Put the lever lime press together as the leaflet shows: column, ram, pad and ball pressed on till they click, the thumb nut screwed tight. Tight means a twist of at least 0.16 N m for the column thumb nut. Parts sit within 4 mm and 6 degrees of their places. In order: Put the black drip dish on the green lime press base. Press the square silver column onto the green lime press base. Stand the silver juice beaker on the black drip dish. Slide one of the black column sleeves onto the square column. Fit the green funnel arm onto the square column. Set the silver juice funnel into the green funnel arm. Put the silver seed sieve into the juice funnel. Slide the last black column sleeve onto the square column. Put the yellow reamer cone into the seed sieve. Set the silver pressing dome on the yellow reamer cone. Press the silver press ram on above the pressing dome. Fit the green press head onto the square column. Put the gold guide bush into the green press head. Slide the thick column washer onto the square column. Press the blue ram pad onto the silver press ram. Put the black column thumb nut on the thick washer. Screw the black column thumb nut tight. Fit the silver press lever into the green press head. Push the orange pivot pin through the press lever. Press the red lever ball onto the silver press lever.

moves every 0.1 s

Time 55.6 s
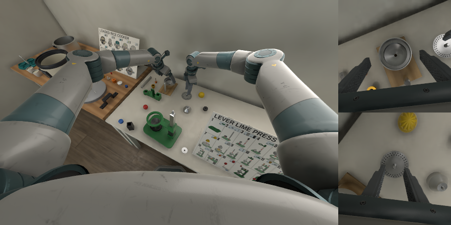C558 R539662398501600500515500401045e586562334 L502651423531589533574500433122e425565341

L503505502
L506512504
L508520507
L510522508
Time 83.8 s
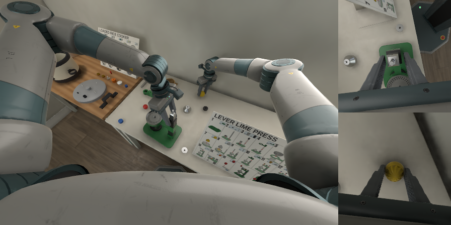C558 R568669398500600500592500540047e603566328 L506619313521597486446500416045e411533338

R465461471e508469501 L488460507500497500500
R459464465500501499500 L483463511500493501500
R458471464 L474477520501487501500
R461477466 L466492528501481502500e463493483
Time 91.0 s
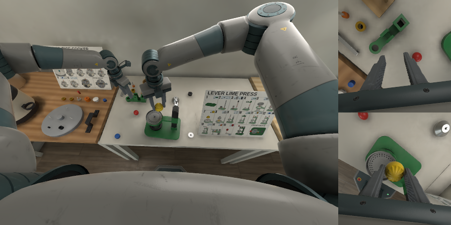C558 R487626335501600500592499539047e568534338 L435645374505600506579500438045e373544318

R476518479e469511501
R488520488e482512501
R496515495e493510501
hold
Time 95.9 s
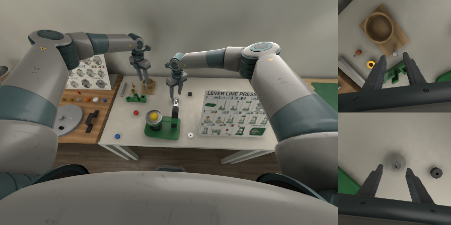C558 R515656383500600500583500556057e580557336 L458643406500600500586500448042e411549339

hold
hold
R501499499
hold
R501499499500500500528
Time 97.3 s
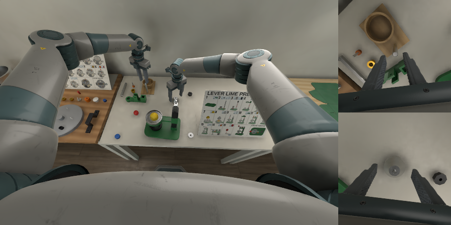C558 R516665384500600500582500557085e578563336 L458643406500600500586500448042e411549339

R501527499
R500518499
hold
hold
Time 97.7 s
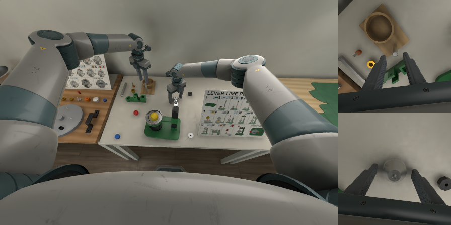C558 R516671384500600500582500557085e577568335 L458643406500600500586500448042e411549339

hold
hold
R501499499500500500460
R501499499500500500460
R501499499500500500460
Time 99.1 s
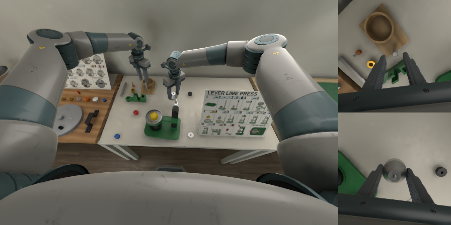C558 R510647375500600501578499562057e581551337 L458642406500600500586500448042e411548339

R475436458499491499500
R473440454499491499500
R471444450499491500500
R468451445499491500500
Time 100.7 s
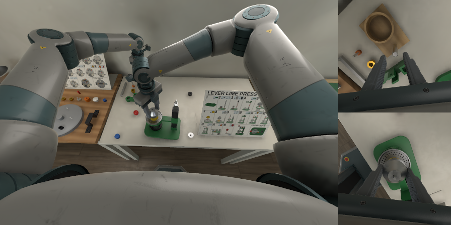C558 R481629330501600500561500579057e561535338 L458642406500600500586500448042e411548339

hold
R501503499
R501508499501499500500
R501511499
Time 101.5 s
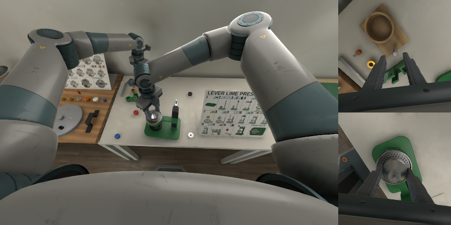C558 R482634330501600500560499580057e560539338 L458642406500600500586500448042e411548339

R501513498
hold
hold
hold
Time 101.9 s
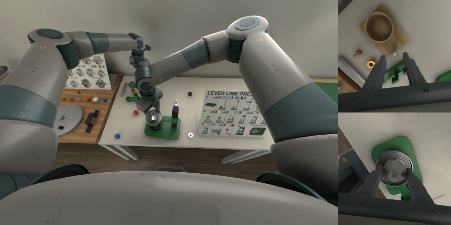C558 R482638330501600500560499580057e560541338 L458642406500600500586500448042e411549339

L502508499
L503519500
L504529500
L504533500
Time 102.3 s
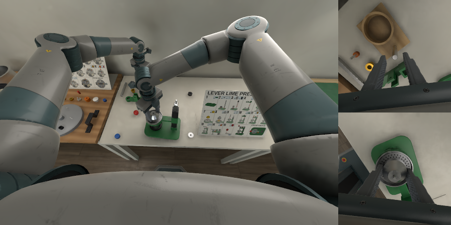C558 R482638330501600500560499580057e560541338 L459648406500600500586500448042e413552339

R501500499 L502531500
L501527499
L500517499
L501509498
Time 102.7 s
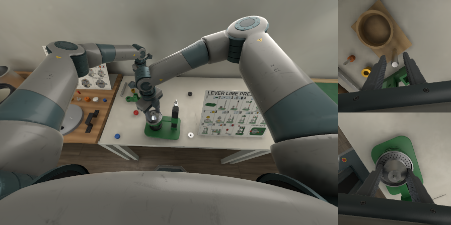C558 R481638330501600500560499580057e560541338 L459656406500600500586500448042e415558340

L501502499501501500500
hold
hold
hold
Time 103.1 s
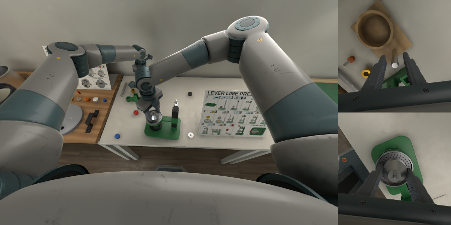C558 R481638330501600500560499580057e560541338 L459657407500600500585500448042e415558340

R501501499500500500515 L501499498500500500460
L501499498500500500460
L501499498500500500473
hold
R500492499
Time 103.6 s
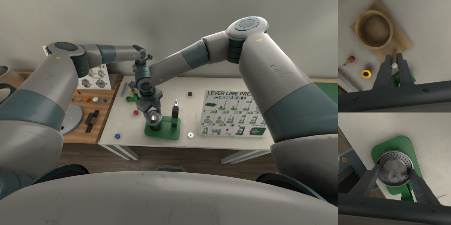C558 R482638330501600500560499580072e560542338 L459657406500600500585500447015e415558339

R500480499
R502465501
R505452504
R514450513501499501500
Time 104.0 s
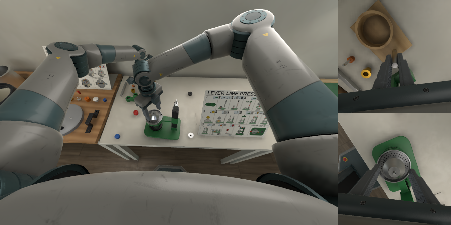C558 R482630330501600500560499580072e561536338 L459657406500600500585500447015e415558339

R528458528502497502500
R541474542502495504500e553487495 L501492498
R549491550503494505500 L501480498
R551506553503493505500 L504466490
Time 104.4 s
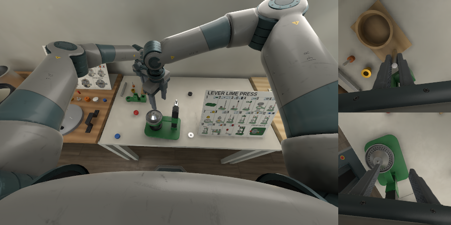C558 R492620341498600502557500582072e575530336 L459656406500600500585500447015e415557339

R550519552503493505500 L508453476500501500500
R548531549503493505500e536519495 L511446461e474460493
R545540545504493505500e543533492 L513443452500502499500e472457491
R541544542504493505500 L515444446499502499500
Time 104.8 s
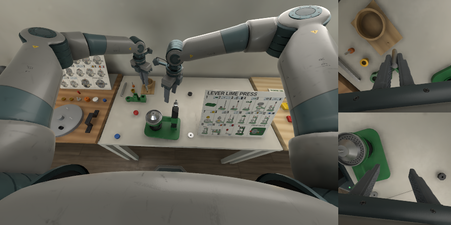C558 R506628357492600504550500586072e591536334 L462641397500600501585501447015e406545337

R538547538504493505500 L515446444499503499500
R531542532503494504500 L517448442
R524533524502496503500 L518450440499503500500
R516522515502497502500 L518453437
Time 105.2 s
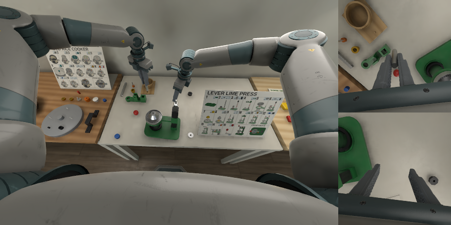C558 R517641368487599506544500590072e600548331 L466625380501600501583500444015e398533333

L518456435499503500500e491469490
L519460433e494471491
L520465432499503500500e496473492
L521470430e500477494
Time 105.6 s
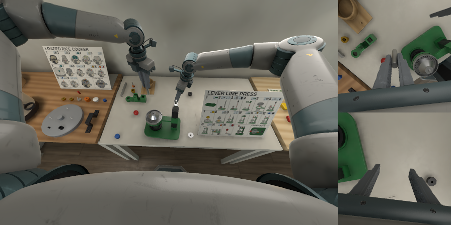C558 R519644370486599507543499590072e602550331 L472612360501600501581500442015e395523330

R500499500 L521476428499502500500e503479496
L521483429499502500500e508483499
L520490431499502500500e511487502
L516499444499502500500e513495505
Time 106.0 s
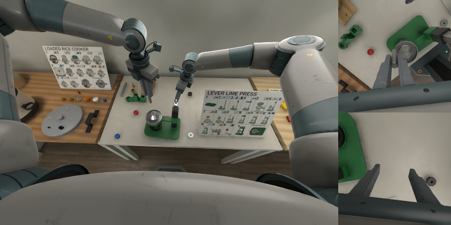C558 R519644370486599507543499590072e601550331 L478606339501600501580500440015e396517329

L511508462e510502506
L506513480e507507506
hold
hold
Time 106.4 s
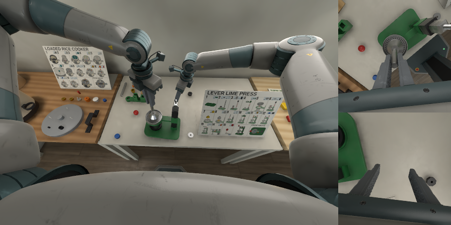C558 R519644370486599507543499590072e601550331 L481609330501600500579500439015e399517330

hold
hold
hold
hold
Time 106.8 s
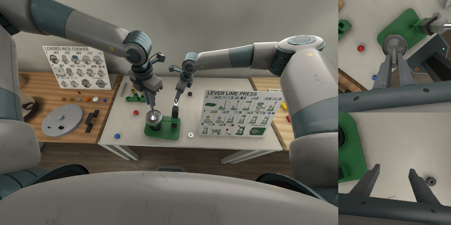C558 R519644370486599507543499590072e601550331 L481609330501600500579499439015e399518330

L500503499
L500508498499500500500
L500511498
L500511498
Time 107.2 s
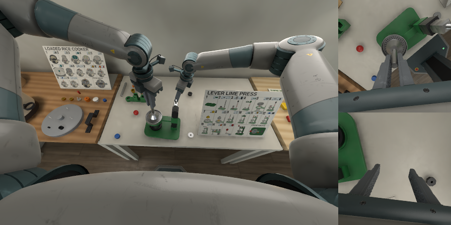C558 R519644370486599507543499590072e601550331 L481612330501600499579499439015e400519331

L500511499
L500510499
hold
hold
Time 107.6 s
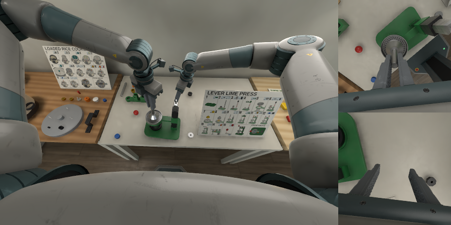C558 R519644370486599507543499590072e601550331 L481615330501600499579499439015e400522332

hold
L501503499
L501505499
L501507499
L500509499
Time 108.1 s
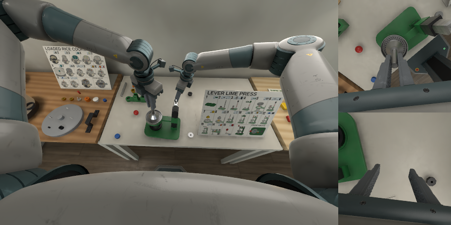C558 R519644371486599508543499590072e601550331 L481615330501600500579499439015e400522332

L500511499
L500513499
hold
hold
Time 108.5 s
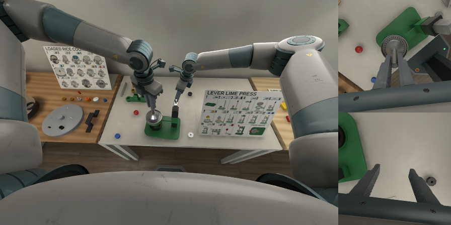C558 R519644371486599508543499590072e601550332 L481616331501600500579499439015e400522333

hold
L501509499
L501505499
L501501499
L501497498
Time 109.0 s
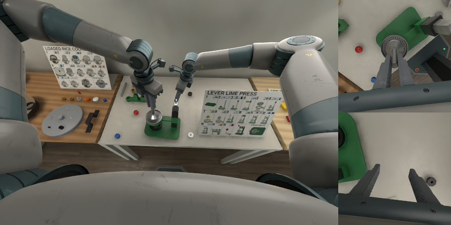C558 R519644371486599507543499590072e601550332 L481615330501600500579499439015e400522332

L501494498e500495499
L500490498e499493498
L500490498e499493498
hold
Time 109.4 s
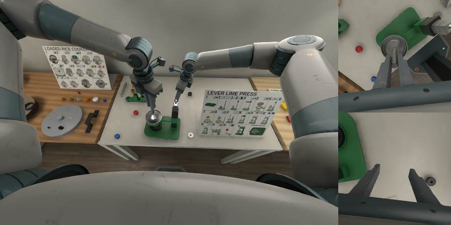C558 R519644370486599507543499590072e601550331 L481613329501600499579499439015e400521331

hold
hold
hold
L500502499
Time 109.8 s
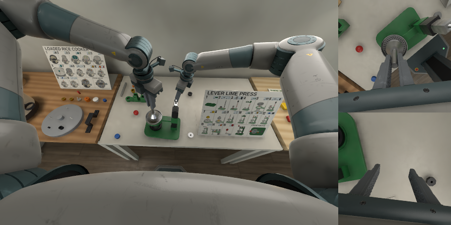C558 R519644370486599507543499590072e601550331 L481613330501600499579499439015e400520331

L500505499
L500506499
L500505500
hold
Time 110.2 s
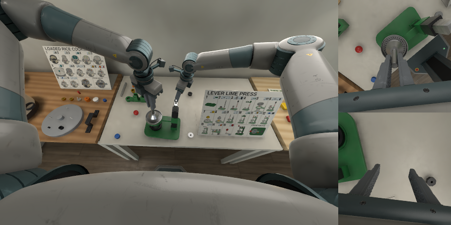C558 R519644370486599507543499590072e601550331 L481615330501600499579499439015e400521332

L500501499
hold
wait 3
L501500499
hold
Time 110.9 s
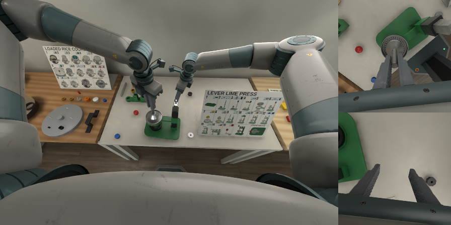C558 R519644370486599507543499590072e601550331 L481615330501600500579499439015e400522332

hold
R501499499500500500490 L501501499500500500540
L501501499500500500540
L500501499500500500525
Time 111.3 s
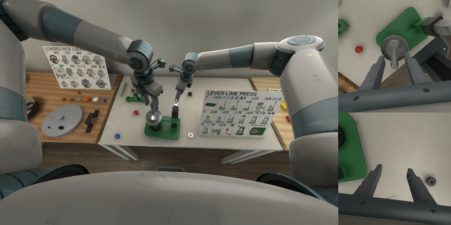C558 R519644370486599507543499590062e601550331 L481616330501600500579499439055e400522332

R500499499
R493500500501499501500 L500493498
R481501504501497503500 L500482498
R464503508502493506500 L499467499
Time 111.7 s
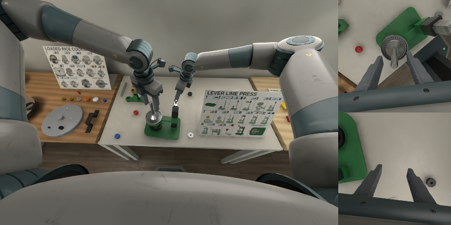C558 R517645371485599508542499591062e600550332 L481614330501600499579499439058e400521331

R447505513503490508500 L496454499e492471487
R434506516504487510500 L483453500e481474481
R427507518504486511500 L464461501e462481472
R424507519504486512500 L445478502
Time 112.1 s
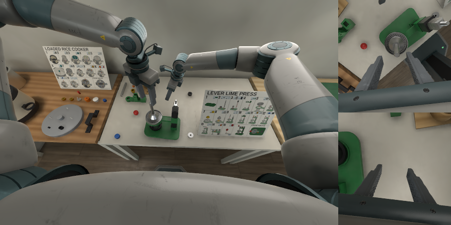C558 R499647376475597508531500595062e589556335 L477601330501600500579499439058e394513326

R422507519504486513500 L435495503
R424507518503486512500 L432512503
R429506517503486512500 L434526503
R440505514502488510500 L439537503e452533467
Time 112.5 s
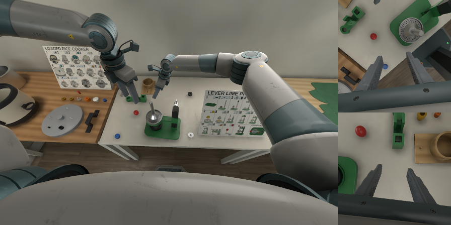C558 R479649381464593506518500598062e573565337 L460601332502600500579499439058e375518314

R455504511502491509500 L445545502
R470502507502494506500 L451548501
L457549501
L464542501
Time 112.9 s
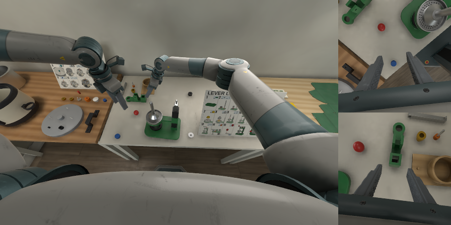C558 R464650385455589503507500600062e563571336 L441617333501600499579498439058e363529305

L473533501
L482521500
L491511500
hold
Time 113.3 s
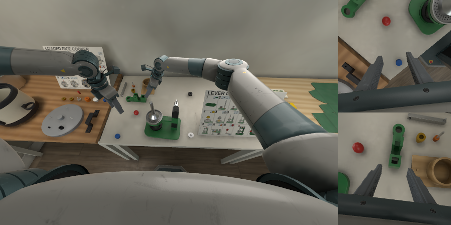C558 R464651385455589504507499600062e563571336 L433626333501600499579499439058e358535300

hold
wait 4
L502498499
hold
hold
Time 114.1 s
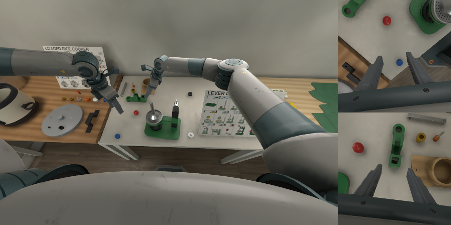C558 R463651385455589504507499600062e563571336 L433626334501600500579499439058e358535300

hold
hold
R496507499
R492515499
R488524499
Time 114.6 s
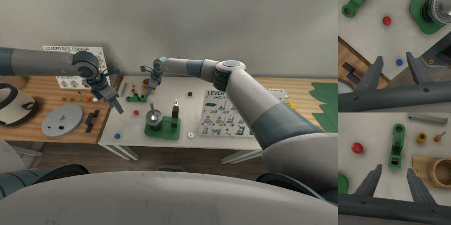C558 R462653385455589503507500600062e561572336 L433626334501600500579499439058e358535300

R486528500
R485530500
R485530499500500500500
R487527499
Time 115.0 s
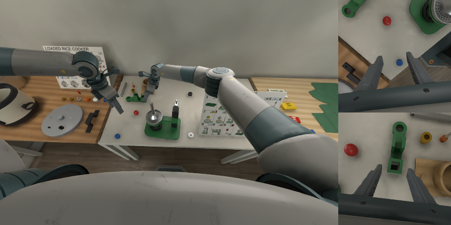C558 R457663386455589503507500600062e554578333 L433626334501600500579499439058e358535300

R489522499
R493514499
hold
hold
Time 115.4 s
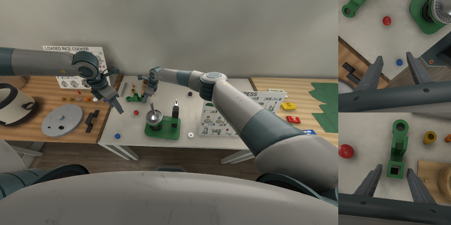C558 R455668386455589503507500600062e549582332 L433626334501600500579499439058e358535300

hold
R501499499
hold
R501499499500500500460
R501498499500500500460
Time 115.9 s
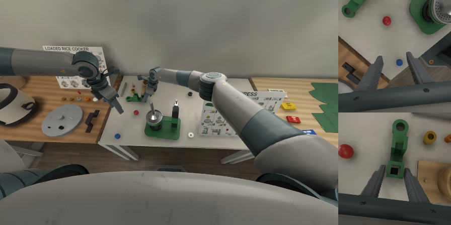C558 R455668386455589503507500600035e548582331 L433626334501600500579499439058e358535300

R501498499500500500460
R501498499500500500490
R501496498500500500490
R502486497500501500490
R505472495
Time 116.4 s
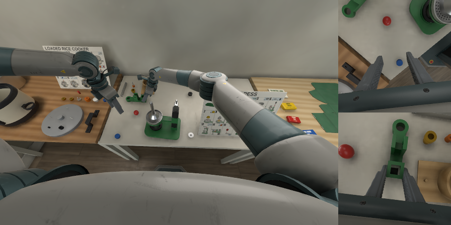C558 R455667385455589503507500600036e548582331 L433626333501600499579499439058e358535300

R512456487
R522443477e549463514
R530438468e559456513
R535436463499501501500
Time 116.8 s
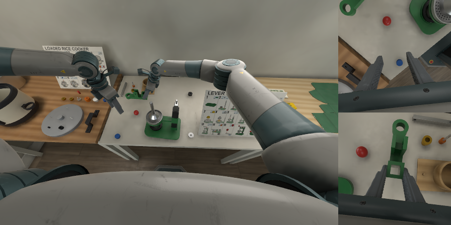C558 R461651379455589504508499600036e561571336 L433626333501600499579499439058e358535300

R536438461499501501500
R536438460
R536439460499501501500
R537438461
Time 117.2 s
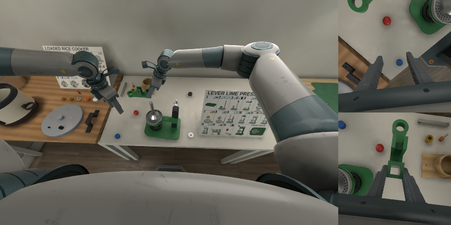C558 R472632367456589505509499600036e579557337 L433626333501600499579499439058e358535300

R537438461499501501500
R538438460
R538440460499501501500e545462487
R538440459e545462484 L501499501
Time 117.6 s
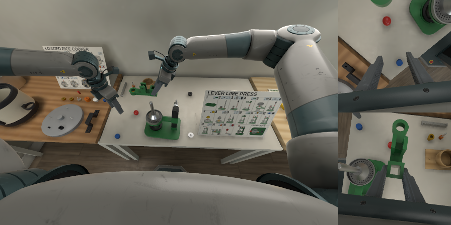C558 R483614356455589505510500599036e594544334 L433626334501600499579499439058e358535300

R538440459500501501500e543463482 L501502511
R539441459500501501500e542463479 L500507524
R539442458e543465476 L500513542500501500500e516502521
R540445459500501501500e542467474 L499517558e522504527
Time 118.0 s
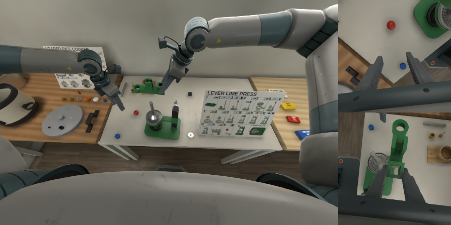C558 R495597343455589505511500599036e607532328 L433629342501600499579499439058e360535303

R538450460e540471473 L499520568501502501500e528506533
R536456462499501501500 L498522572e530510534
R533466465499501501500 L498523573501502501500e533513535
R530477468 L498523574e536515535
